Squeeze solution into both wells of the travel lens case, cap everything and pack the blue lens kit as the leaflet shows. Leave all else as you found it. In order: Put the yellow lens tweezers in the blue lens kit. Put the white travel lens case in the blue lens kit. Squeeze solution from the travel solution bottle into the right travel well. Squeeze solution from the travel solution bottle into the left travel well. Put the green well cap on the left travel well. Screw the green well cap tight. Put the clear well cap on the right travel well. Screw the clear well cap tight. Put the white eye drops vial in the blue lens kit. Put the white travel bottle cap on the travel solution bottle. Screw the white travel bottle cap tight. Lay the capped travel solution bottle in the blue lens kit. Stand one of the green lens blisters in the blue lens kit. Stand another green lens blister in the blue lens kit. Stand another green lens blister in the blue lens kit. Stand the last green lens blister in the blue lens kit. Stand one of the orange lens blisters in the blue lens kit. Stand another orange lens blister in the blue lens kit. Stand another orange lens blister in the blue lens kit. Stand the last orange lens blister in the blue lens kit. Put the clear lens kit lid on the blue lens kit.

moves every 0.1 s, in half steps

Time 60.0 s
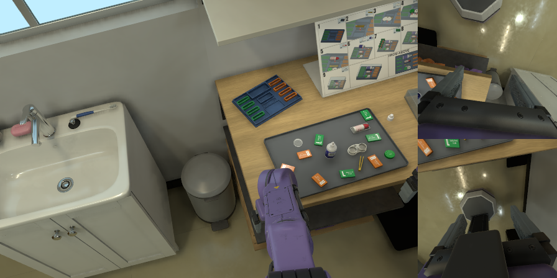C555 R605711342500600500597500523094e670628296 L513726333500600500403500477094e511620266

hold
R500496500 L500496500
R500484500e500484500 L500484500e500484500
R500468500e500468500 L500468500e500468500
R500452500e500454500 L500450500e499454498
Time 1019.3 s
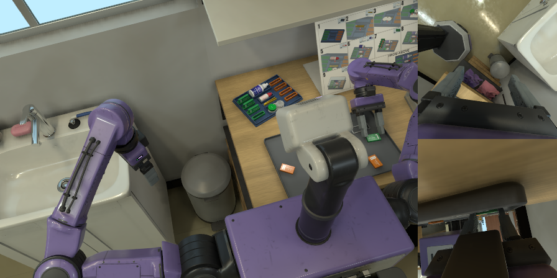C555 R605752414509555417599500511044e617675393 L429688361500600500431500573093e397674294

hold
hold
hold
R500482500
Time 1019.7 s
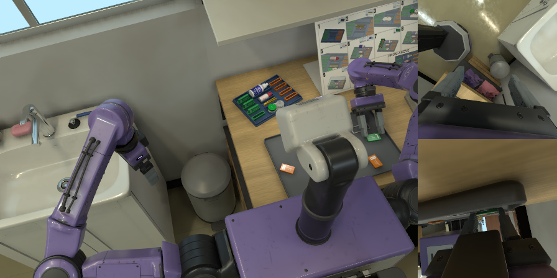C555 R605751414509555417599500511044e617675393 L429688361500600500431500573093e397674294

R495462503503500501500e510478489
R465442510515498508500
R432438519532496516500
R395452530546494522500
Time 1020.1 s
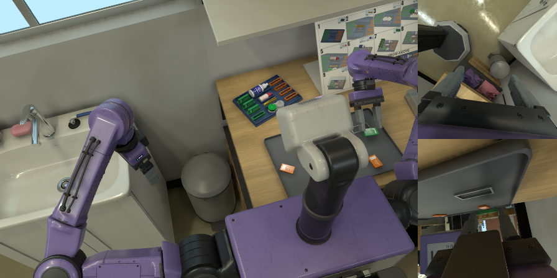C555 R599743416508562422599503512044e620669390 L429688361500600500431500573093e396673294

R374472538555492527500e525480477
R363488543560492529500
R361494547566490531500
R360496549567488530500
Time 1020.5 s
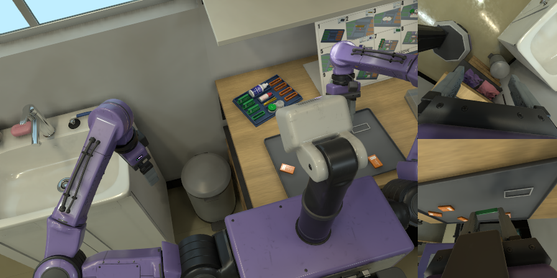C555 R576740423500586449597513521044e623665387 L429688361500600500431500573093e397674294

R358494550568488527500e496492500
R357494548568488525500e488492503
R357494548567486524500e477492509
R358492550568486523500e466488512
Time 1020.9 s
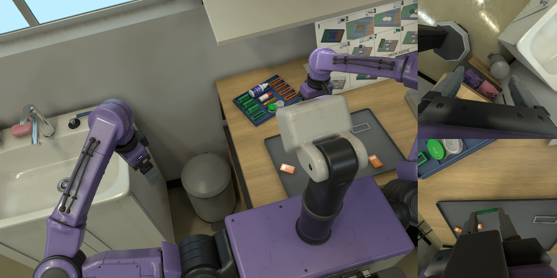C555 R551739432488599487592515535044e620663387 L429688361500600500431500573093e396674294

R358490550569486520500e456484514
R359492548571486519500e442480517
R362498546568486516500e427480519
R379516540560488514500e424488521
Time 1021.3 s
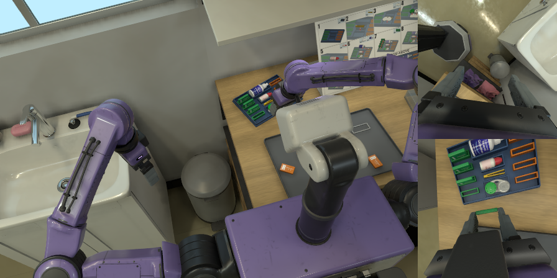C555 R526737441478594527588507548044e609660391 L429688361500600500431499573093e396673294

R404530530547490511500e430500520
R442540517530494508500
R472536507
R494526501505500502500
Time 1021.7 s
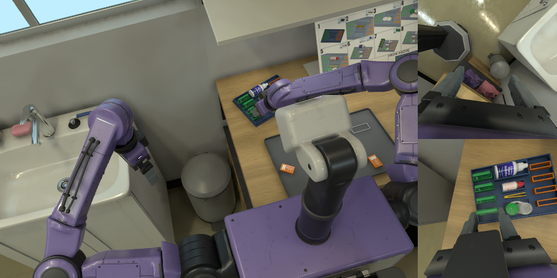C555 R512743445472584546585500552044e599660394 L429688361500600500431500573093e396674294

hold
hold
hold
R501506502
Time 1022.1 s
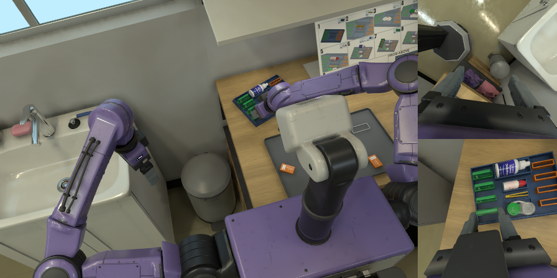C555 R512744445471584546585500552044e599661394 L429688361500600500431499573093e396674294

R500510504
R500516504
R501520502
R500522500
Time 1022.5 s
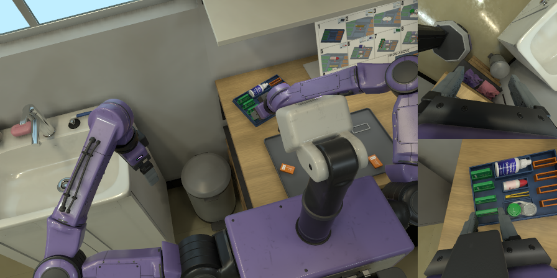C555 R512747446472584546585500552044e598662395 L429688361500600500431499573093e396674294

R500520500
R502518499
R501512502
R500504500
